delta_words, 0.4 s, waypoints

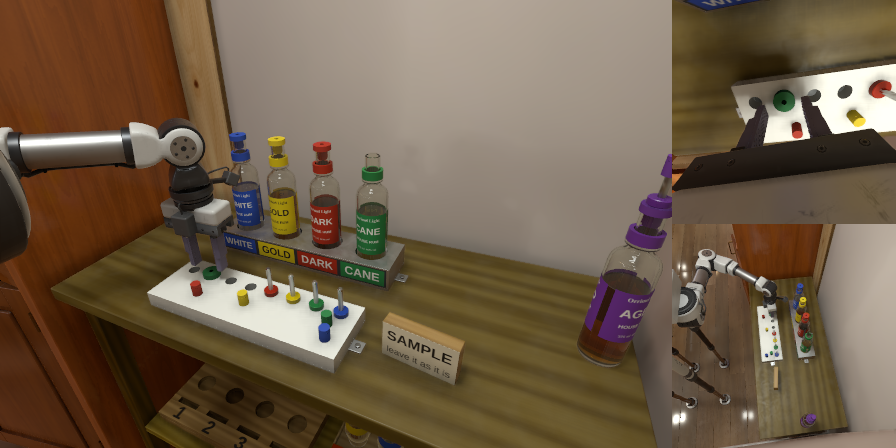R -250 395 594, 0 100 1, 94 1 -35, 47. Base. Camera 457, -2 48 88, 100 4 0

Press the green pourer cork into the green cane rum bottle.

R down 19 tipaway 0 B500500500
